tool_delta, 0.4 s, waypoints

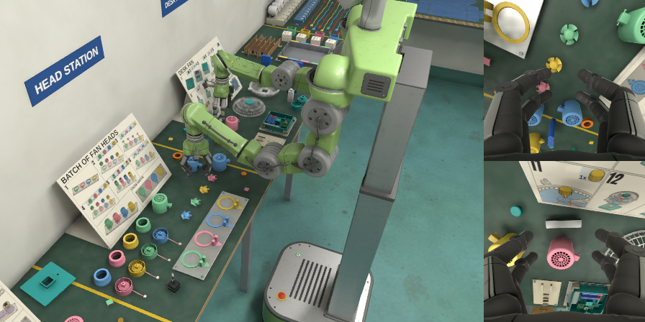R -60 1112 1694, 1 100 0, 22 0 97, 85, tips 19 -51 147, 18 51 147, -18 51 147, -18 -50 147. L -140 1085 1244, 0 100 0, -100 0 -8, 36, tips 18 26 146, 18 -26 147, -18 -26 147, -18 26 147. Base. Camera 1197, 2 64 77, 100 -3 0

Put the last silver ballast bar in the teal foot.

R498499565501501501501i500500500m500501500r500500500 L500500500500500500501t500500500i500500500m500500500r500500500 B500500500
